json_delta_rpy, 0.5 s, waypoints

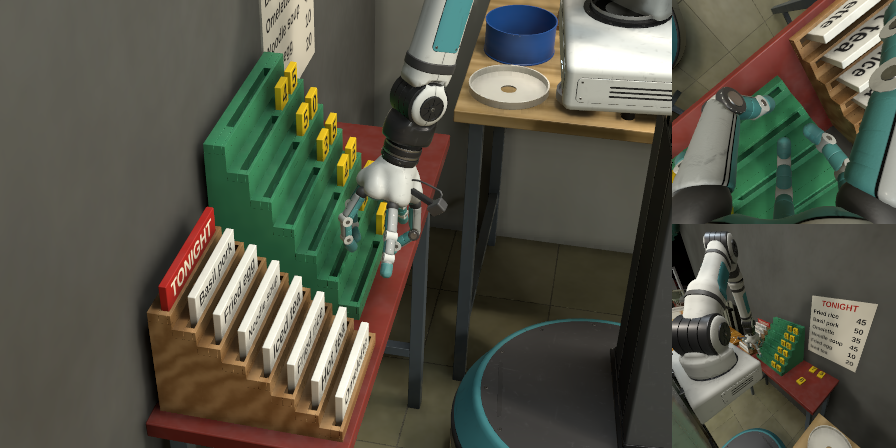R 449 346 132, 26 23 -94, 97 -8 25, 45, tips 0 -29 147, 112 -36 129, 18 25 147, -18 25 147, -113 -37 129. Base. Camera 287 1773 1191, 12 -81 -58, -99 -14 -1

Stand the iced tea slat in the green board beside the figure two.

{"arm": {"position": {"x": 42.1, "y": 101.9, "z": 31.3}, "rotation": {"roll": -4.2, "pitch": 4.1, "yaw": -1.1}, "grip": 0.23, "thumb": {"thumb_x": 0.0, "thumb_y": 5.2, "thumb_z": -2.2}, "index": {"index_x": -1.5, "index_y": 0.8, "index_z": 2.2}, "middle": {"middle_x": -3.4, "middle_y": -5.0, "middle_z": -2.2}, "ring": {"ring_x": 4.0, "ring_y": -5.4, "ring_z": -2.2}, "little": {"little_x": 2.6, "little_y": 1.1, "little_z": 1.7}}, "base": {"forward": 0.0, "left": -0.1, "turn_left": 0.0}}
